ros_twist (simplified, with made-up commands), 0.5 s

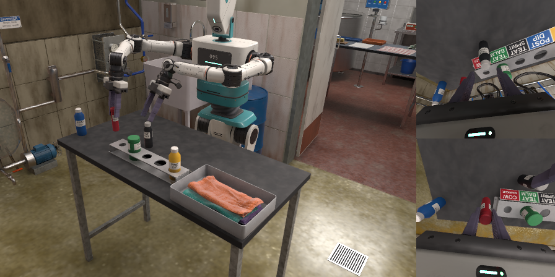R 612 -261 162, 16 -3 -99, 14 99 0, 30. L 540 -115 162, 47 -18 -87, 36 93 0, 63. Base. Camera 1620 909 791, -76 -48 -45, -55 84 3

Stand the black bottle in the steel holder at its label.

right_twist: {linear: {x: 0.089, y: 0.160, z: -0.017}, angular: {x: 0.01, y: -0.01, z: 0.06}}
right_gripper: {position: 0.022}
left_twist: {linear: {x: 0.000, y: 0.000, z: 0.000}, angular: {x: 0.00, y: 0.00, z: 0.00}}
left_gripper: {position: 0.063}
cmd_vel: {linear: {x: 0.000, y: 0.000}, angular: {z: 0.000}}
